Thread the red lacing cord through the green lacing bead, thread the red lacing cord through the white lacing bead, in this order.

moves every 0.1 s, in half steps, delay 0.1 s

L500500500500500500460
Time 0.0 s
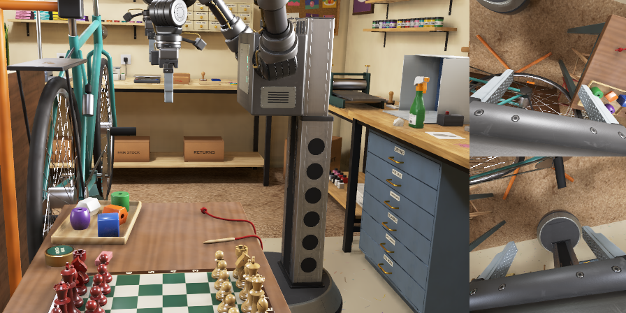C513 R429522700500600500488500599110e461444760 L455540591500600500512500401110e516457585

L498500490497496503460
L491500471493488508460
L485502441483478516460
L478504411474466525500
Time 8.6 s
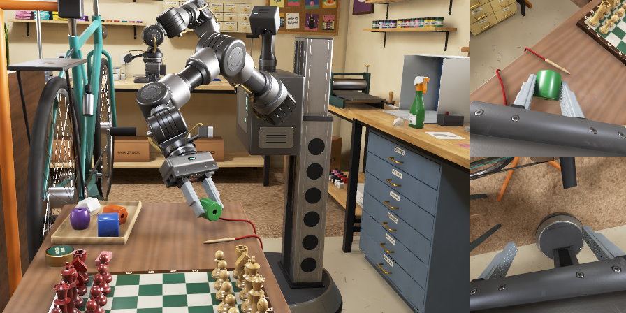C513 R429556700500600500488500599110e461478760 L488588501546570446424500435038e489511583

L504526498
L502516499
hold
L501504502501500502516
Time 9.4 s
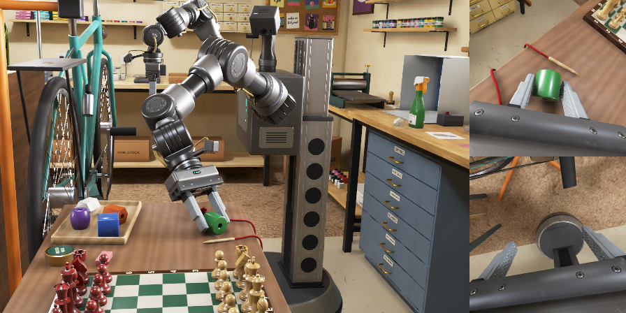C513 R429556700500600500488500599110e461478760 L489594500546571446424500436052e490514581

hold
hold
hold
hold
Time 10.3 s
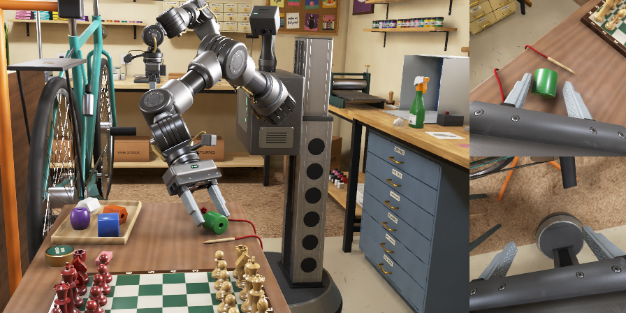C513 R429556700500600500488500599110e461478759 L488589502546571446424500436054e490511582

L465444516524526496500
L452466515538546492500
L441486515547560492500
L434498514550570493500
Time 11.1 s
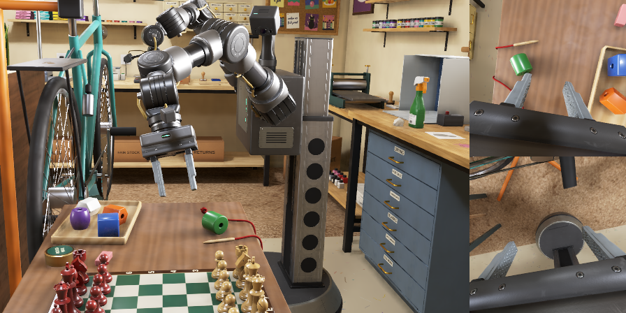C513 R429556700500600500488500599110e461478759 L468578508519591462403523505054e491502588

L430496516530586508500
L430496516523586512500
L431496518517586514500
L431494518514586518500
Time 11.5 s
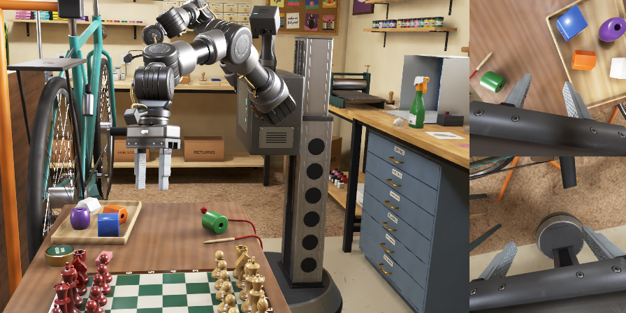C513 R429556700500600500488500599110e461478760 L454577511497597478423512562054e493503586

L430494516510586522500
L432494515505586526500
L430494516501584530500
L429492517496584535500
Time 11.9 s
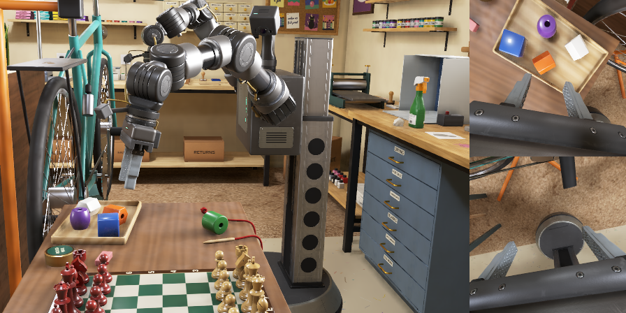C513 R429556700500600500488500599110e461478760 L440576514476597493471499596054e496507581

L430492516492582536500
L445494514491566533500
L462496508493544523500
L480496505496522515500
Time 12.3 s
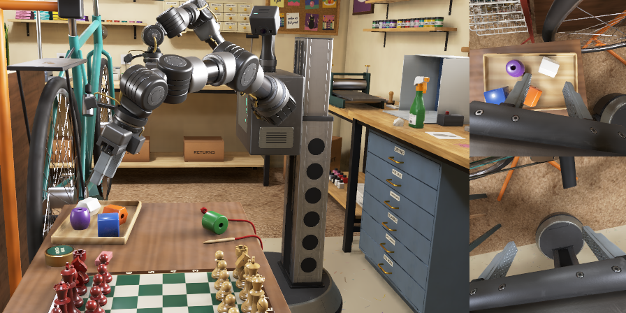C513 R429556700500600500488500599110e461478760 L427575517456589508525503597054e497518576

hold
L498498501
hold
hold
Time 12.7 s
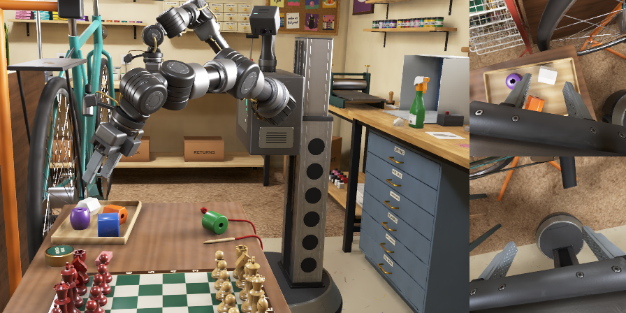C513 R429556700500600500488500599110e461478759 L425574518451586511534507594054e497521574

L498512501
L495524502
L489542505
L485554505
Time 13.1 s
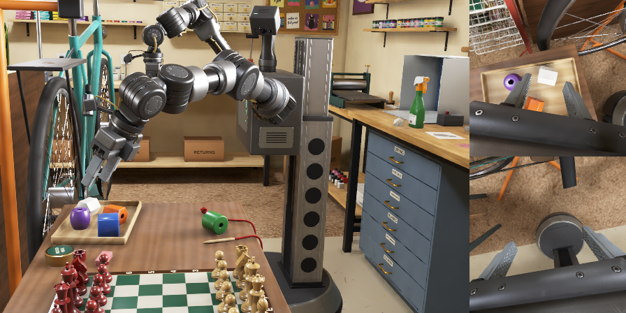C513 R429556700500600500488500599110e461478759 L424577518451586511534507594054e497522574

L485560505
L486552504
L486542504
L488532503
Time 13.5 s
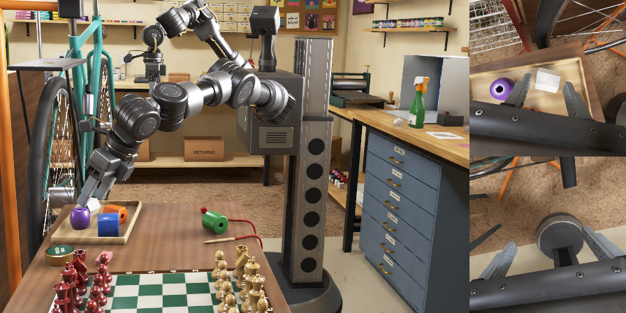C513 R429556700500600500488500599110e461478760 L421588519451586511534507594054e495527573

L491522504
L495514502
hold
hold
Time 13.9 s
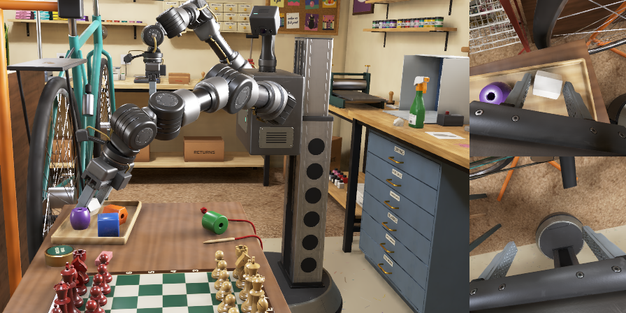C513 R429556700500600500488500599110e461478760 L419593520451586511534507594054e493530573

hold
L500500500500502500460
L500500500500502500460
L500500500500500500460
L499498503500500500460
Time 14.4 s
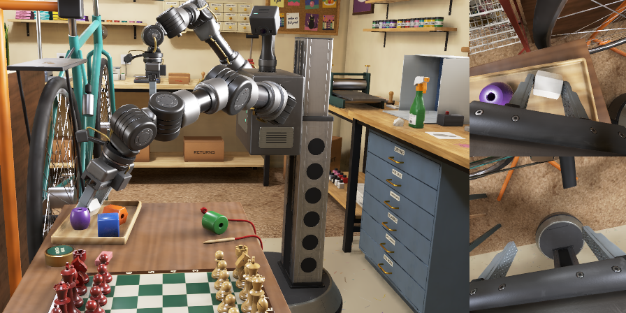C513 R429556700500600500488500599110e461478760 L419593519451586512535507594040e493532573

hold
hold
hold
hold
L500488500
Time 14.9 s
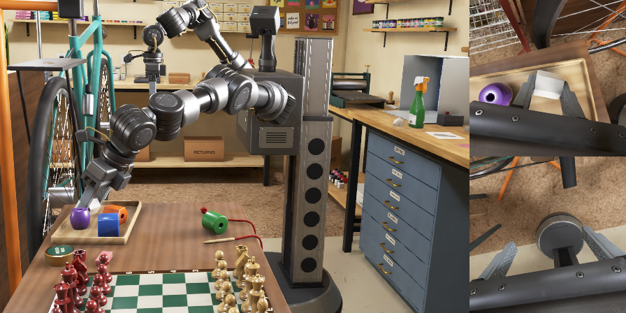C513 R429556700500600500488500599110e461478759 L419593520451586512535507594040e493531573

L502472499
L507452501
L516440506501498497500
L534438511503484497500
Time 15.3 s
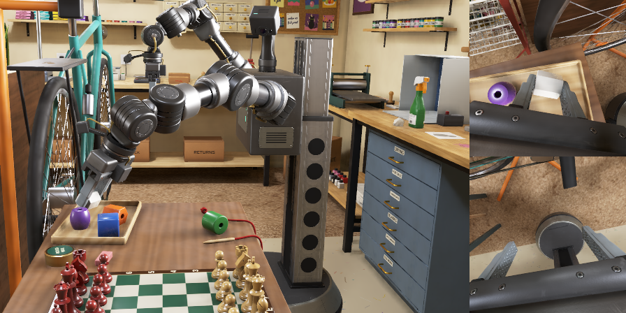C513 R429556700500600500488500599110e461478759 L420587520451586512535507594040e493529574

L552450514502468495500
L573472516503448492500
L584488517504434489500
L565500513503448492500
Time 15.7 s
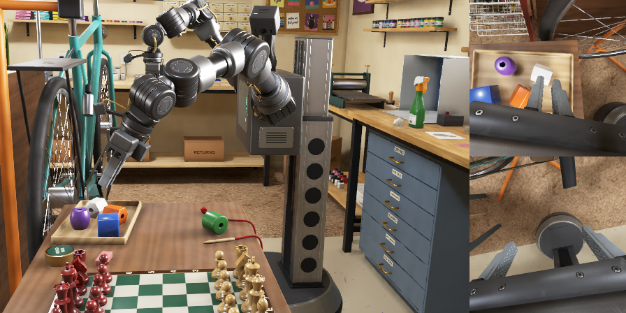C513 R429556700500600500488500599110e461478759 L431578522452588501509504599008e503509577

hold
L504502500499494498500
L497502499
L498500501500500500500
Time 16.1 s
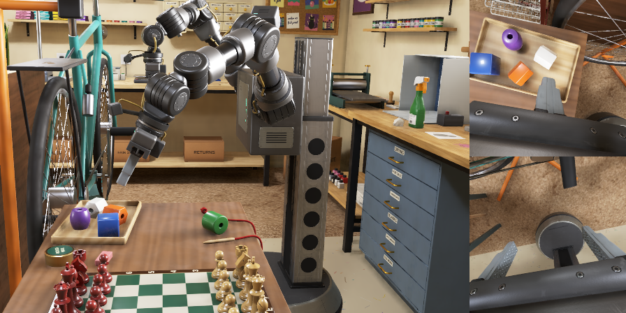C513 R429556700500600500488500599110e461478759 L437579523455589493492503600000e509500581

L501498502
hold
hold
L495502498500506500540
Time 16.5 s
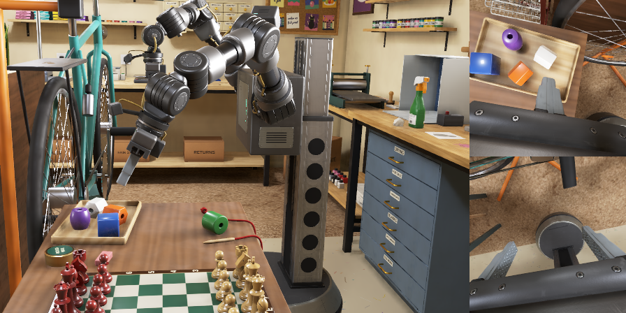C513 R429556700500600500488500599110e461478760 L437579523455589493492503600000e509500581

L489502494503512501540
L482504490503520501540
L476506486503526503540
L473506484503530503533
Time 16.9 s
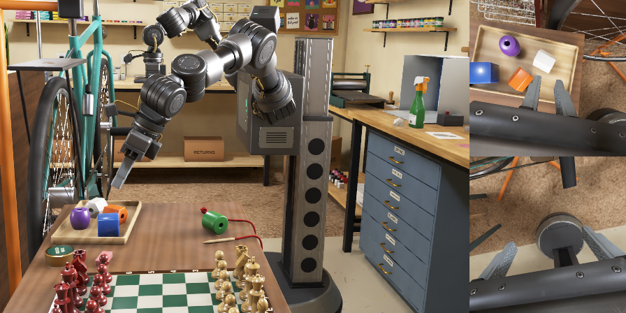C513 R429556700500600500488500599110e461478760 L434579522454589499502502600031e507503579

L473506484504532505500
L475510487502528505500
L476520491502522505500
L474536496502514504500
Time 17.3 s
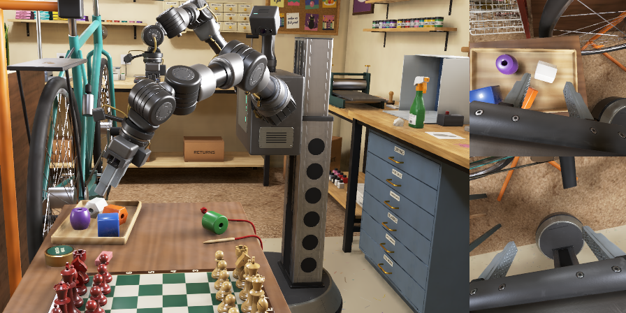C513 R429556700500600500488500599110e461478760 L429581519453588511522500598056e502516575

L474550501501508502500
L476550504
L480542505
L489528505
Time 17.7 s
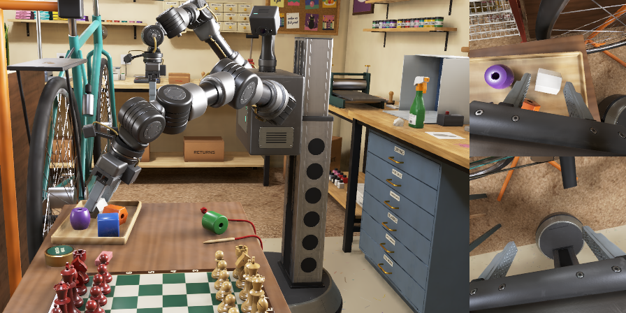C513 R429556700500600500488500599110e461478760 L424590519453587514527500596056e497527573

L493518503
hold
hold
hold
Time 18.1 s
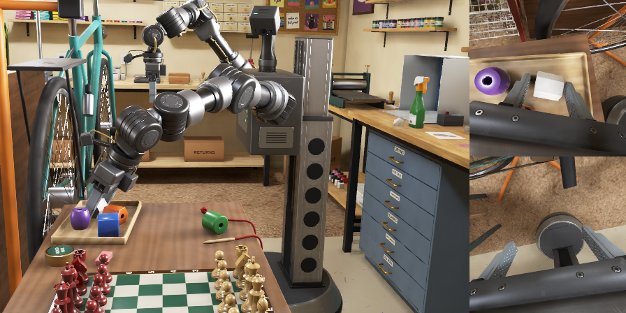C513 R429556700500600500488500599110e461478760 L423594519452587513527500596056e495530573

L501498502501500502460
L501500502501500502460
L500500500500500500460
L500500500500500500460
L500498500500500500490
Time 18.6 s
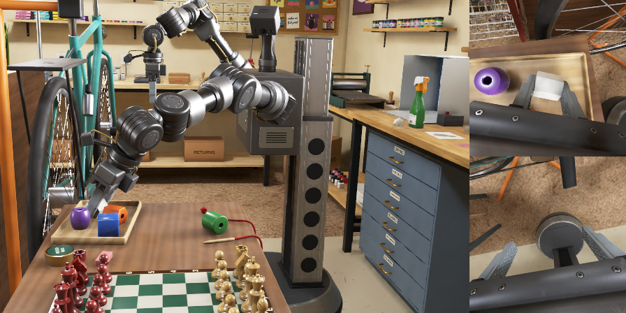C513 R429556700500600500488500599110e461478760 L423594520452587514527500596040e495530572

L501498502500500500490
L500500500500500500490
hold
L500500500
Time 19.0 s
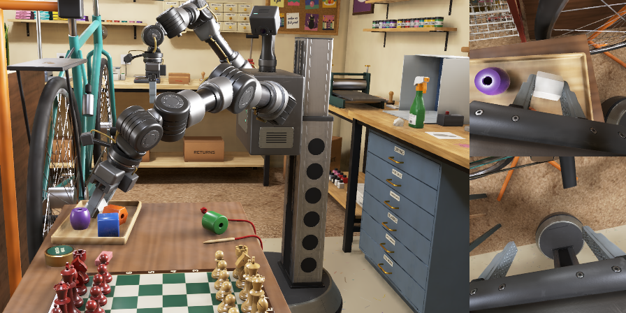C513 R429556700500600500488500599110e461478760 L423594519452587514527500596040e495530572

hold
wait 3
L501490502
L501476502
L506454504
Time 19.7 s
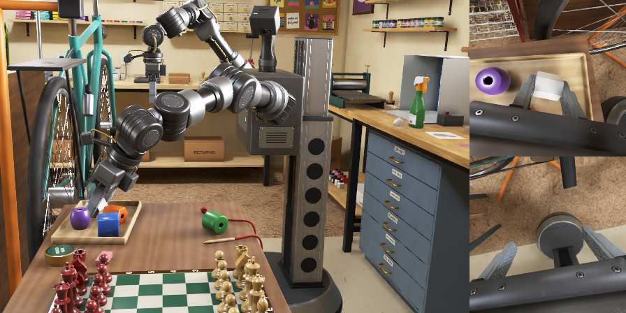C513 R429556700500600500488500599110e461478759 L423593520452586514527500596040e496530572

L513438505497500499500
L528436509498490496500
L543448513499474494500
L566470516500450491500
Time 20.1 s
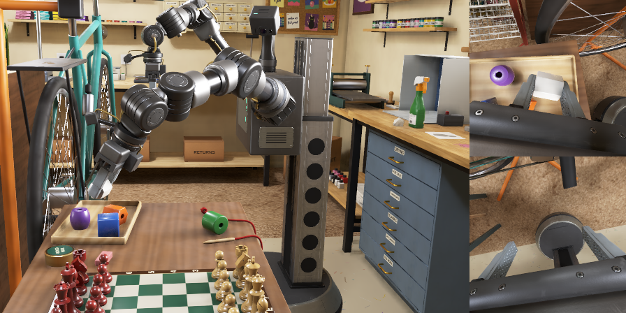C513 R429556700500600500488500599110e461478759 L426582521452587511522500597040e499520574

L582488516500432491500
L589498517499426494500
L587502518498426496500
L583504518496430502500
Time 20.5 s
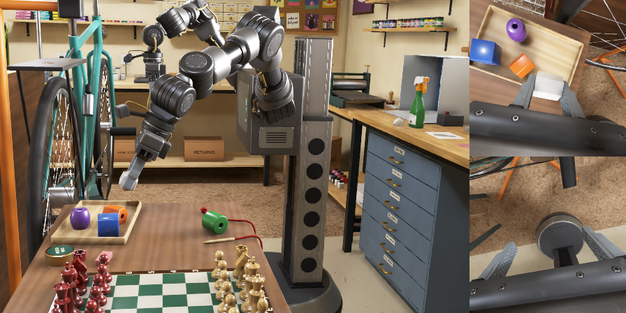C513 R429556700500600500488500599110e461478759 L442579524455589490477500597040e512499581

L578508518495434504500
L569522517498448505500
L561538514498462505500
L545554513
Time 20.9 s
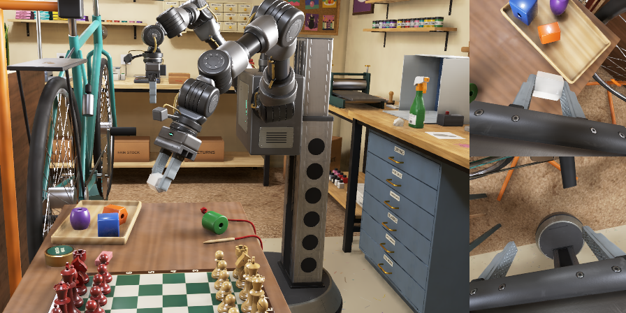C513 R429556700500600500488500599110e461478759 L457582527461587470440500580040e524489586

L533558509500494500500
L519548507
L509536505
L503522503
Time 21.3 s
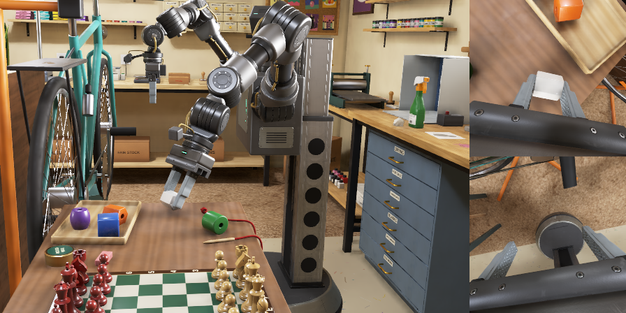C513 R429556700500600500488500599110e461478760 L463592529462587468436500577040e529492583

L501514502
hold
L500500500500500500514
hold
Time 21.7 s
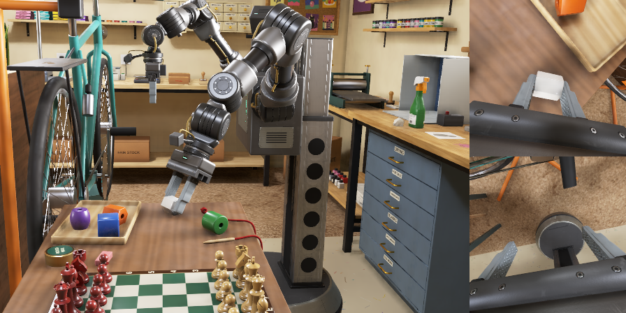C513 R429556700500600500488500599110e461478760 L463595529462587468436500577040e528494582

hold
hold
hold
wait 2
L502488504
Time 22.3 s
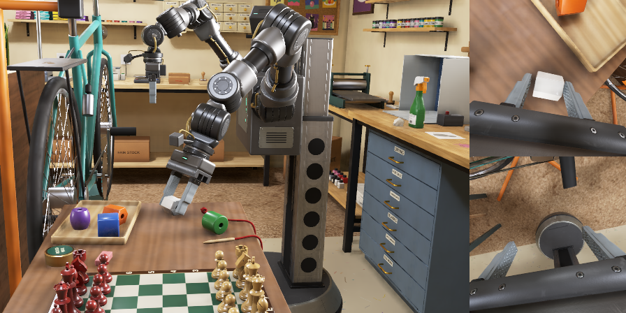C513 R429556700500600500488500599110e461478760 L463595529462587468436500577054e528494582

L505472506
L510444508
L516426506500500500468
L526430490500504496500
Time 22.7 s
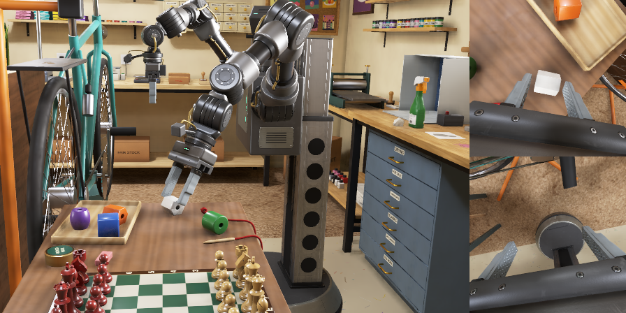C513 R429556700500600500488500599110e461478759 L465588530462587468436500577054e530491584

L540450467501508488500
L559480432504516479500
L578502406507520471500
L586514398508522470500
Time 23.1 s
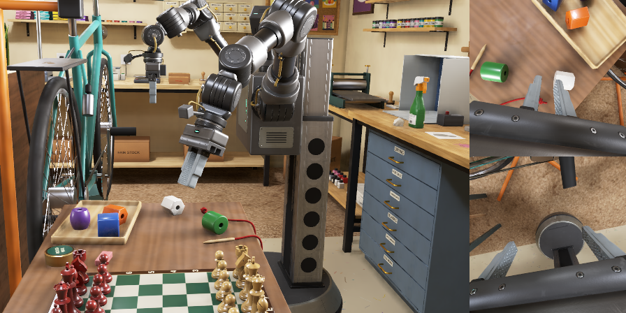C513 R429556700500600500488500599110e461478760 L474579521468591472442505581022e532486588

L586514398507522471500
L586512398507524473500
L585512401509524472500
L570510421507518477500
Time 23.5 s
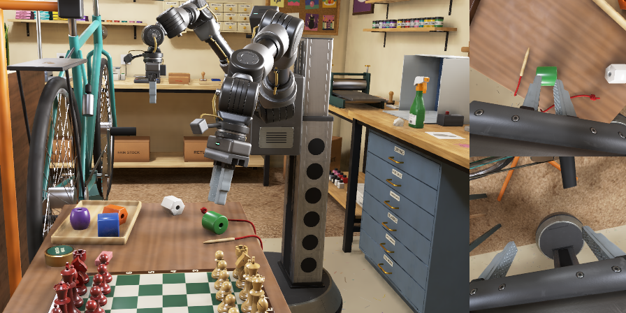C513 R429556700500600500488500599110e461478760 L491582501483597482458510590022e525497580

L547508444504512485500
L523500472501506493500
L507498492
hold
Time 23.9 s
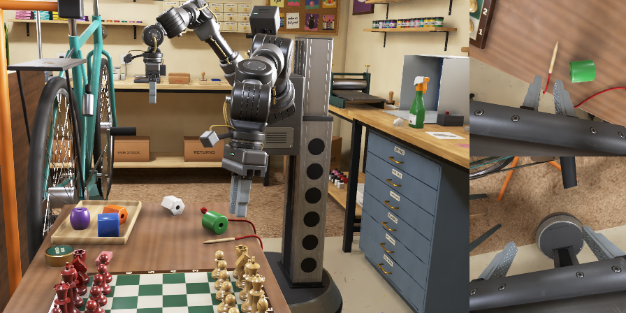C513 R429556700500600500488500599110e461478760 L500583491491599486466510593022e520510573

hold
hold
L500510500
L500520500
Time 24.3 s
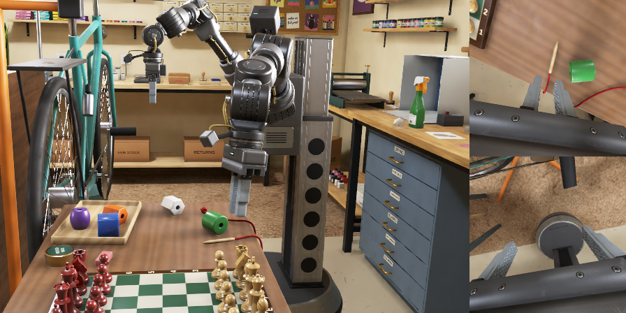C513 R429556700500600500488500599110e461478760 L500583491491599486466510593022e520510573

L497540499
L497550497
L497552499500498500500
L497540499
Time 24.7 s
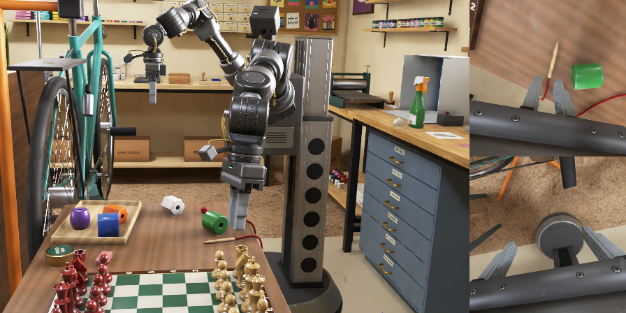C513 R429556700500600500488500599110e461478760 L499591491491599486466511593022e519513571

L498526501
L501514502
hold
hold
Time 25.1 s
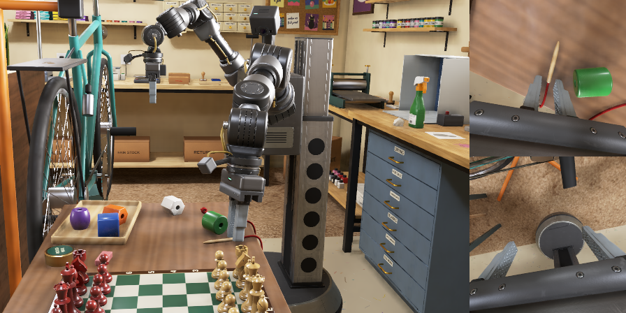C513 R429556700500600500488500599110e461478760 L499596491491599485465511593021e519516570

hold
L500504500500500500479
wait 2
L502504499
hold
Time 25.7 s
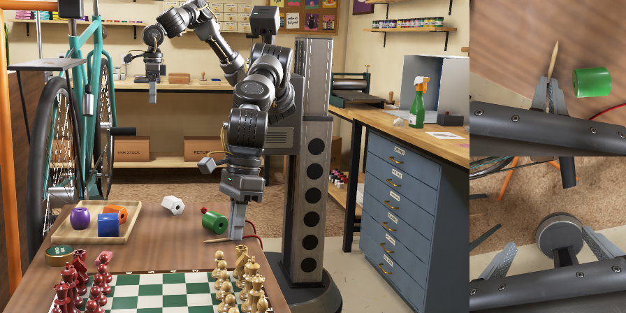C513 R429556700500600500488500599110e461478760 L499596491491599485465511593005e519516570

hold
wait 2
L502496499499504498500
L505490496497508499500
L510482493491526500500
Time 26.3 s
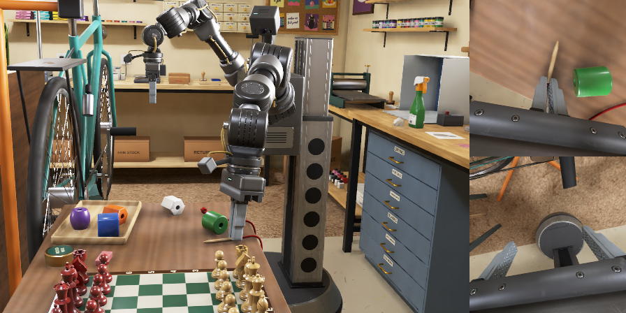C513 R429556700500600500488500599110e461478760 L499596491491599485466511594005e519515570

L516476491482544499500
L520478487473566499500
L522484481470578501500
L520492480469582503500
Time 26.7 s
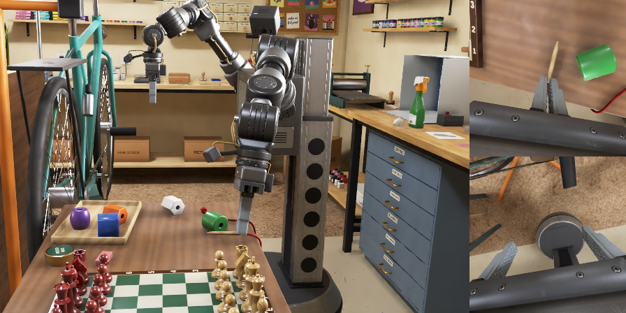C513 R429556700500600500488500599110e461478759 L502592489485596476499524597005e523510572

L513498481470580507500
L507502486472576510500
L501500488473572514500
L495502494478562514500
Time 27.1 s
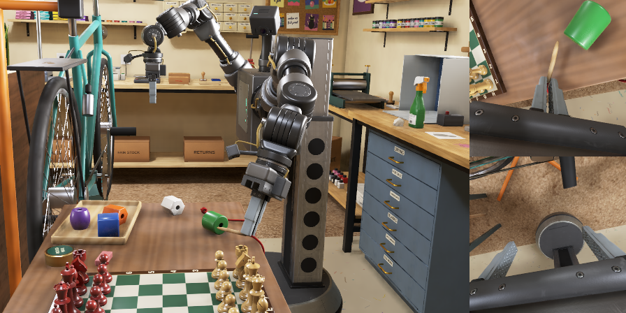C513 R429556700500600500488500599110e461478760 L505591485465589470547544577005e533511572

L492502497484552514500
L492502501491534509500
L495500502495518504500
L497498503
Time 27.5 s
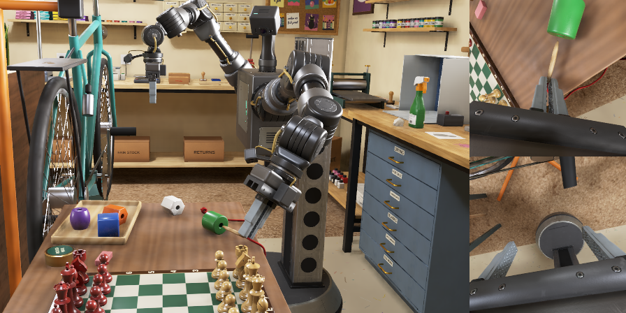C513 R429556700500600500488500599110e461478760 L503592484450583475564555554006e541519569

hold
hold
hold
L500500500
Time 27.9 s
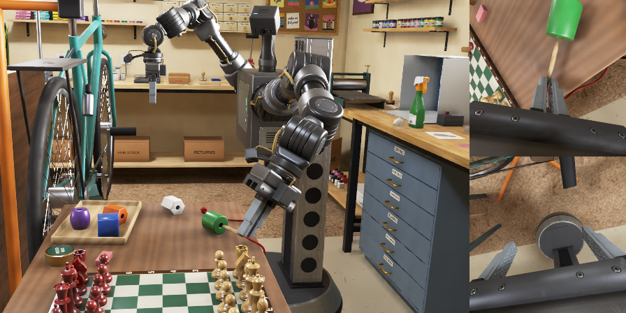C513 R429556700500600500488500599110e461478760 L503592485450583475564555553006e542520569

hold
hold
L499500503
L498502505
